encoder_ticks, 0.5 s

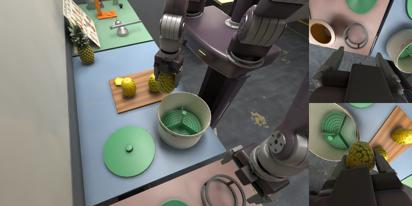R joints -48 24 26 98 -1 32 9, 317 93 1038, 0 -1 -100, 64 -77 1, 76. L joints 52 27 26 95 0 32 -52, 302 503 1031, 0 1 -100, 0 -100 -1, 94. Torso joints 832. Base. Camera 552 494 1496, -25 -55 -80, -91 41 0
1505,2324,2348,3162,2041,2412,2145,76,2644,2352,2342,3132,2048,2408,1452,94,832,0,0,2048

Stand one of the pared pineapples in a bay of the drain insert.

1396,2520,2247,2906,2049,2562,2105,66,2644,2351,2342,3133,2048,2408,1451,94,832,0,0,2048
